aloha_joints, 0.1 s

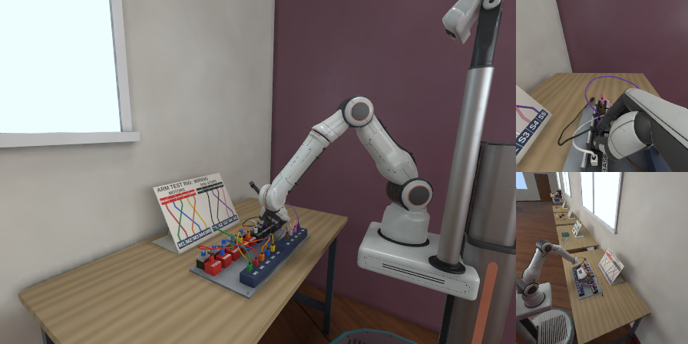R joints -32 32 111 140 -72 28, 620 100 81, 57 -12 -81, -20 -98 0, 0, tips 19 53 176, 26 80 180, 9 64 89, -14 61 79, -31 59 72. Torso joints 520. Base. Camera 69 1027 533, 52 -83 -19, -85 -53 2
[-0.557, 0.564, 1.944, 2.448, -1.260, 0.492, 0.00, 0.019, 0.053, 0.176, 0.026, 0.080, 0.180, 0.009, 0.064, 0.089, -0.014, 0.061, 0.079, -0.031, 0.059, 0.072, 0.520, 0.000, 0.000, 0.000]

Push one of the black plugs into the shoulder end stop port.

[-0.556, 0.566, 1.943, 2.448, -1.257, 0.491, 0.00, 0.024, 0.085, 0.163, 0.029, 0.048, 0.166, 0.009, 0.064, 0.089, -0.015, 0.061, 0.079, -0.030, 0.059, 0.073, 0.520, 0.000, 0.000, 0.000]
